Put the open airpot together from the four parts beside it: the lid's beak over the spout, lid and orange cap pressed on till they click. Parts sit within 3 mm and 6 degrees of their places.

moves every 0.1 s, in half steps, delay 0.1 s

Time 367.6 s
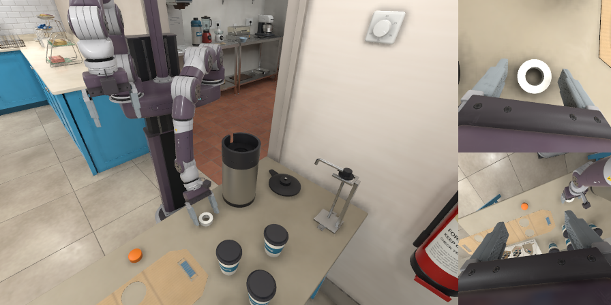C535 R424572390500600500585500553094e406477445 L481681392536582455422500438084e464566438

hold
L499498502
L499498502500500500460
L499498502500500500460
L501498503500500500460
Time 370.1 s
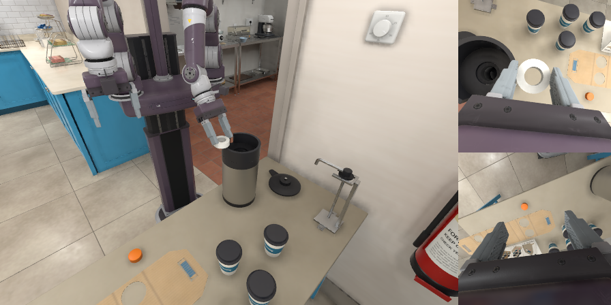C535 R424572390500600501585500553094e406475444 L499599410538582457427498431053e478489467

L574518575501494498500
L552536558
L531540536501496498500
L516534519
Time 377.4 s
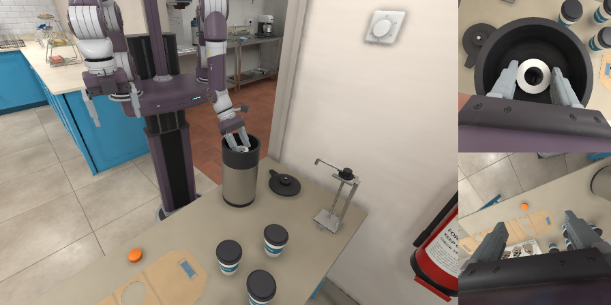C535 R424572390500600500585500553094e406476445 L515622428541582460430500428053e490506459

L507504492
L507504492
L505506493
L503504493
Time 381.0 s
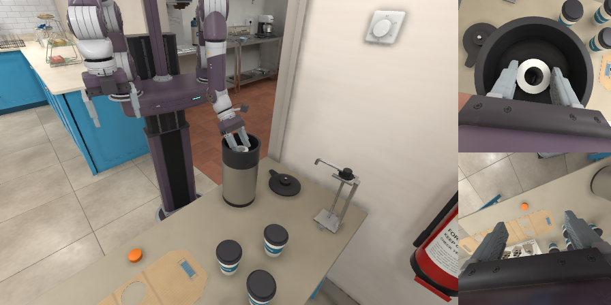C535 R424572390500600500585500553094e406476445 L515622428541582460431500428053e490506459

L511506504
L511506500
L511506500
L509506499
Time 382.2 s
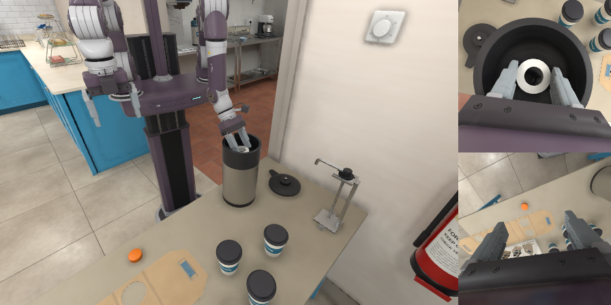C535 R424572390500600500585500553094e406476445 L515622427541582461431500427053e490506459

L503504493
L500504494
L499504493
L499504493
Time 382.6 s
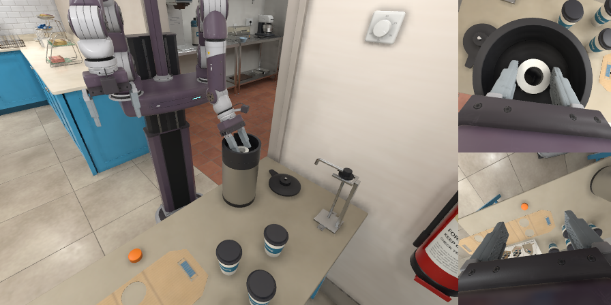C535 R424572390500600500585500553094e406476445 L515622427542582461432501427053e489506459

L499504493
L496504494
hold
L496502494
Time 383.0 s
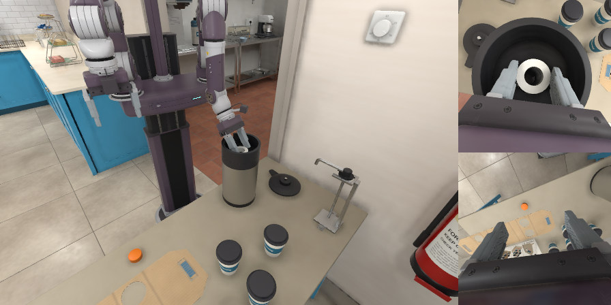C535 R425572390500600500585500553094e406476445 L515622427543582461432501427053e488506458

L495502496
L494504498
hold
L494502500
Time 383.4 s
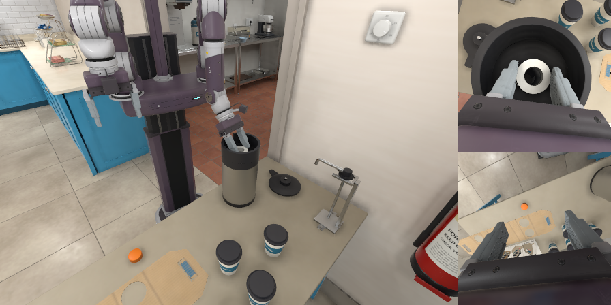C535 R425572390500600500585500553094e406476445 L514622427543582461432501427053e488506458

L494502500
L495502502
hold
L495504502
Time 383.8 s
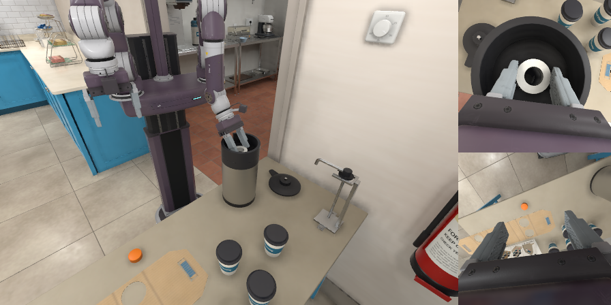C535 R425572390500600500585500553094e406476445 L514622427543582461431501427053e487506459

L494504504
L493502506
L494502509
hold
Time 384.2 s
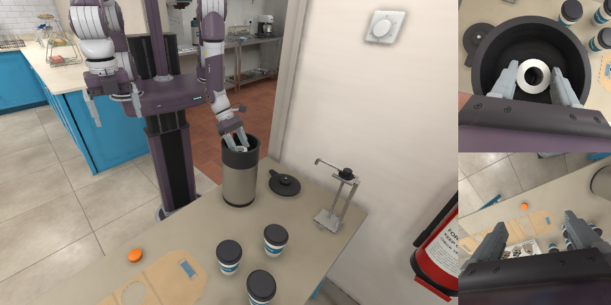C535 R425572390500600500585500553094e406476445 L514622428542581460431500427053e487506459

L497504507
L496504509
L497504512
L499504508
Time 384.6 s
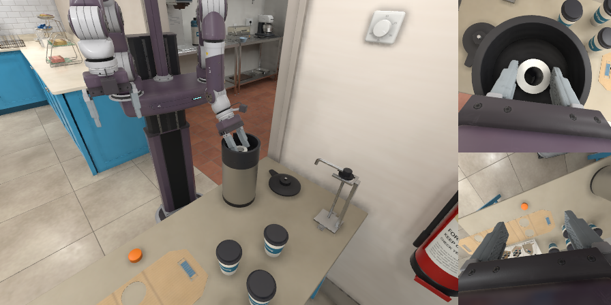C535 R425572390500600500585500553094e406476445 L514622428542581460431500427053e488506459

L500504504501500503500
hold
hold
L499504504
L500506504
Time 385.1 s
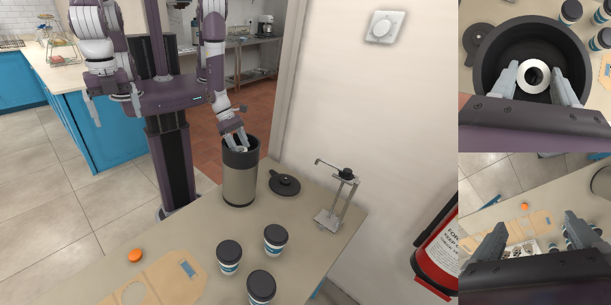C535 R425572390500600500585500553094e406476445 L514623428542582460431500427053e488506459

L501506507
L503504510
L504504510
L507504509
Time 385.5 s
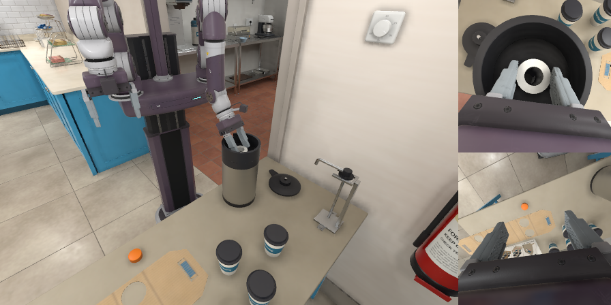C535 R424572390500600500585500553094e406476445 L514623428542582460431500427053e489506459

L507506509
hold
L508506507
hold
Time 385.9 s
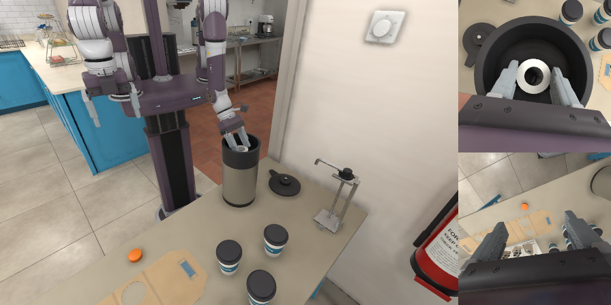C535 R424572390500600500585500553094e406476445 L515622428541582460431499427053e489506460

L510504506
L509506504
hold
L508506501
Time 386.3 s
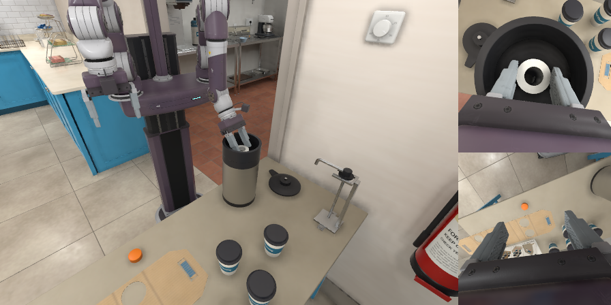C535 R424572390500600500585500553094e406476445 L515622428541582460431499428053e490506460

L507504499
L507506499
L508506497
L506504496
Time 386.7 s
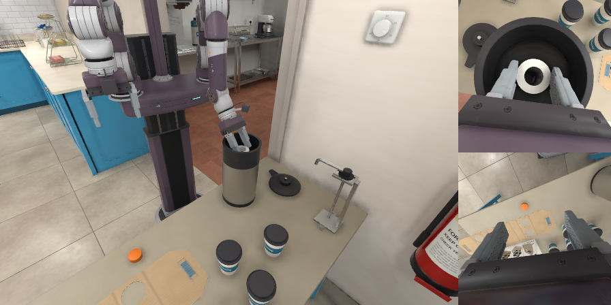C535 R424572390500600500585500553094e406476445 L516622428541582460431499427053e490506460

hold
L506504496
L505504493
L503504493
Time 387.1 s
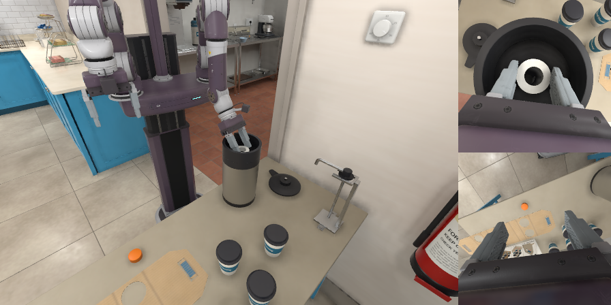C535 R424572390500600500585500553094e406476445 L516622427541582461431500427053e490506459

hold
L503504493
L501504492
L499504491
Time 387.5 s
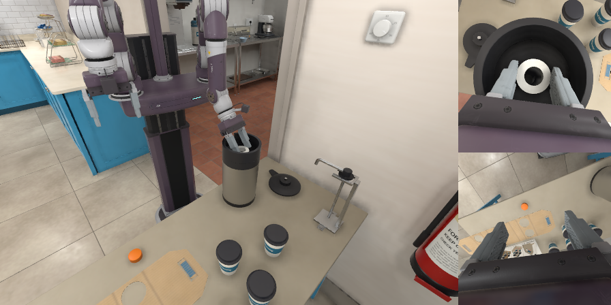C535 R424572390500600500585500553094e406476445 L515622427541582461431500427053e489506459

hold
L500504494
L498504495
L496502494
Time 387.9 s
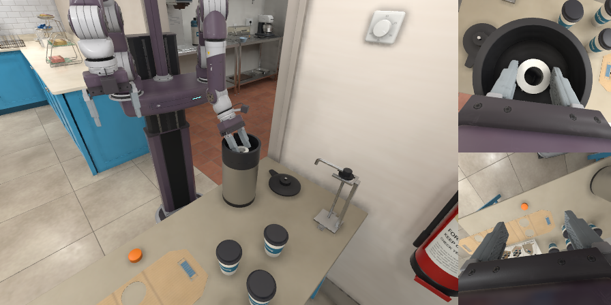C535 R424572390500600500585500553094e406476445 L515622427542582461432500427053e489506459

L496502494
L502504494
L503504497497498501500
L503504499
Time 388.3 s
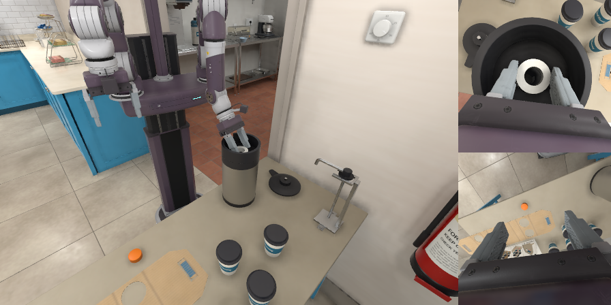C535 R425572390500600500585500553094e406476445 L515622427542582461432500427053e489506459

hold
L503502497
hold
L503502499
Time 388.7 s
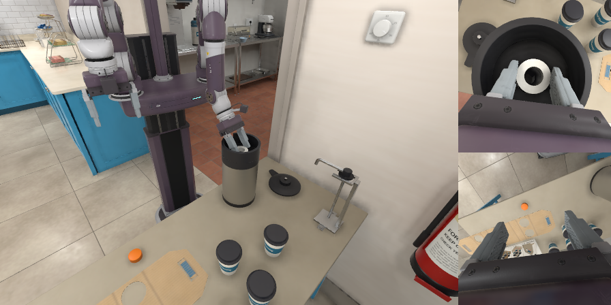C535 R424572390500600500585500553094e406476445 L515623427542582461432500427053e488506459

L503504499500502500500
hold
L500504500
L498504499
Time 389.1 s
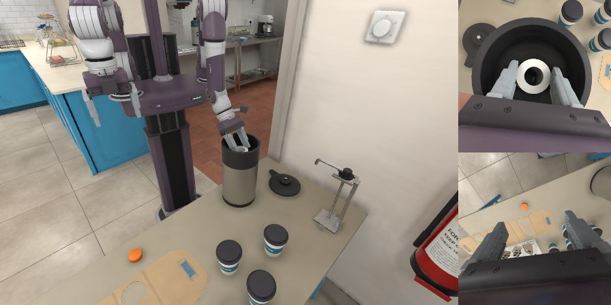C535 R424572390500600500585500553094e406476445 L515623427542582461432500427053e489506459

hold
L499504502
L499502504
hold
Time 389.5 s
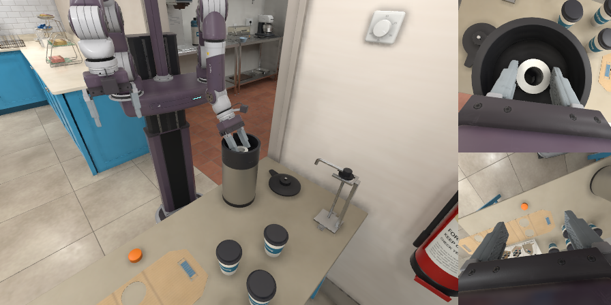C535 R425572390500600500585500553094e406476445 L515623427542582461432500427053e488506459

L500504504
L503504503
L503504503499504502500
L502504505
L502504505500500500500
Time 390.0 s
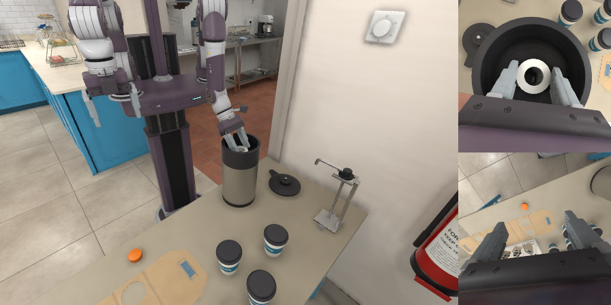C535 R424572390500600500585500553094e406476445 L514623427541582460430499428053e489506459

L505504504502494501500
hold
hold
L501498503500500500500
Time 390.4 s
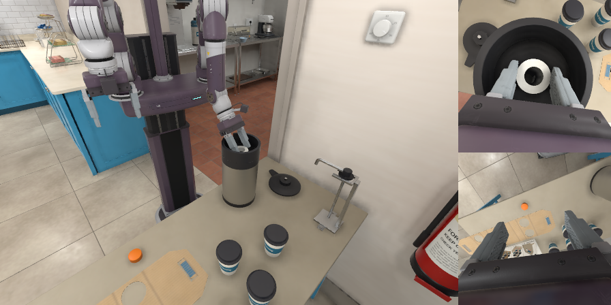C535 R424572390500600500585500553094e406476445 L515623428542582461432500427053e489506459

hold
hold
hold
hold
L501500503500500500514
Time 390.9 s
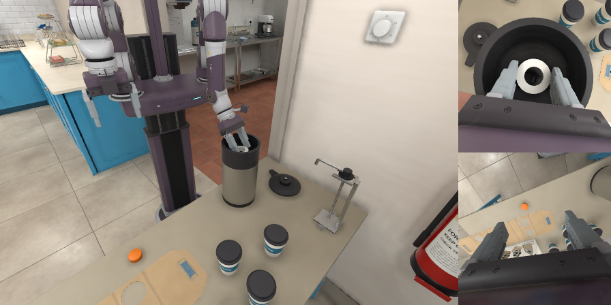C535 R425572390500600500585500553094e406476445 L515623428542582461432500427053e489506459

hold
hold
hold
R499506497499496502500 L499490502
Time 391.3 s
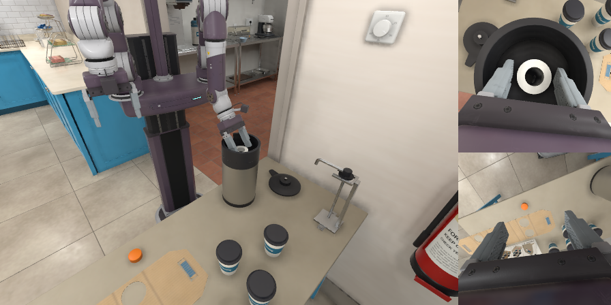C535 R425572390500600500585500553094e406476445 L515623428542582461432500427067e489506459

R494522487500490506500 L499474502500502500500
R487544473500480515500 L506448500498500499500
R480566460502470522500 L517420496496498499500
R474586451501460529500 L539408488494494498500
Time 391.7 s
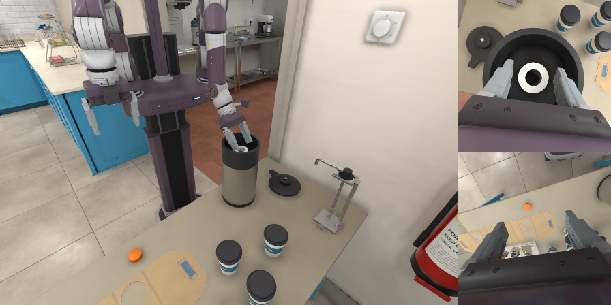C535 R422581385491600501577507563094e410479435 L516613427542581460432499427067e489498466

R469600442503452531500 L576412477490488494500
R468608440502446533500 L606430467487486490500
R469612442502442533500 L623450461487486488500
R468610444504442532500 L631466458490486487500
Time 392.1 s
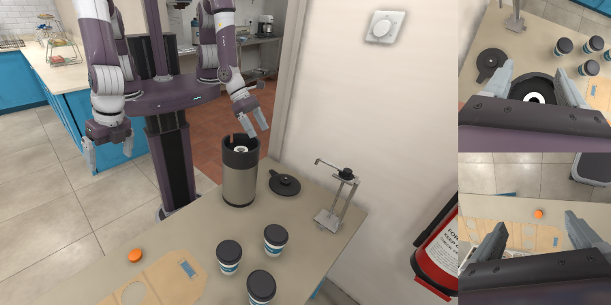C535 R416603372469595497546518587094e419493415 L535599420549576457438496422067e496491472

R467608448504442532500 L631480453491488486500
R464606449504440532500 L628490450491492484500
R466604450503440529500 L624498448491492484500
R466600450503440529500 L626502449491494484500
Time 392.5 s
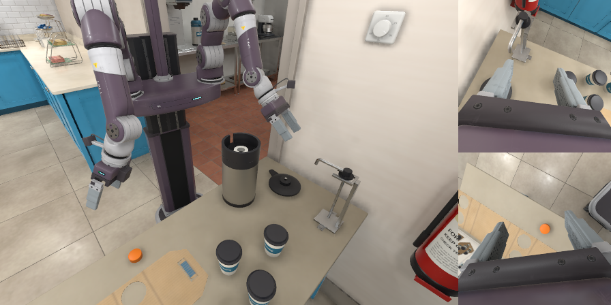C535 R409625362453587485503518598094e425513401 L562597410559568457443498418067e508499467

R467598448501440529500 L627510452491494484500
R468594446500440528500 L622516458493494486500
R468592446497440529500 L608524468493496486500
R470586447495440528500 L585526476494496489500
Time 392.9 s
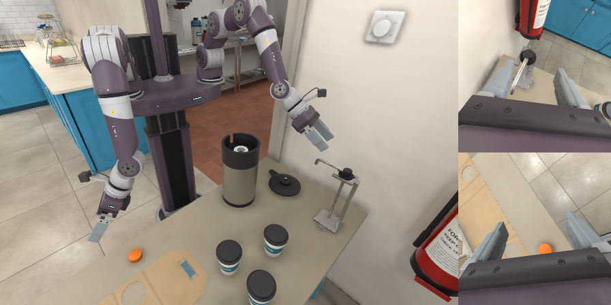C535 R402646351446577466459511591094e425535393 L587601400566561457446499416067e520512461

R471584448495438528500 L558526484497498492500
R476574452494440526500 L532518491498498495500
R480564460491446522500 L512510498
R486550471491456518500
